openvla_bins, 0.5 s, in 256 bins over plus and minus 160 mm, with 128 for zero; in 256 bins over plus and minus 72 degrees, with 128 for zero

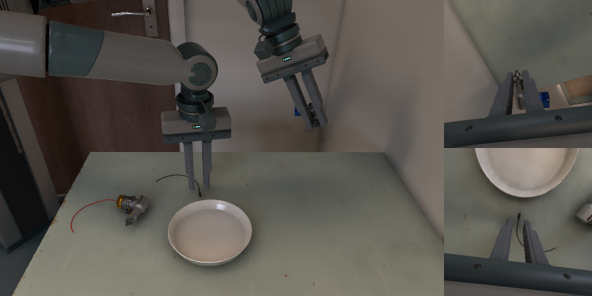R -50 73 761, 0 83 56, -99 9 -13, 20. L 199 -57 748, 43 83 35, -81 19 55, 17. Camera 516, 0 -83 -56

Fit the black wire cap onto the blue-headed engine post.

128 133 132 128 128 128 35 128 128 128 128 128 128 1
